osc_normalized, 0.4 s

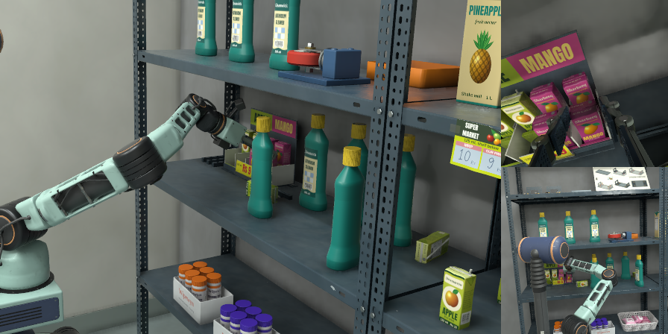R 734 25 110, 87 4 -48, 1 -100 -7, 50. Base. Camera -264 -1479 532, 52 82 -25, 85 -53 3

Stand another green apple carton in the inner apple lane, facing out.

[-0.007, -0.002, 0.071, 0.000, 0.000, 0.000, 0.28, 0.000, 0.000, 0.000]
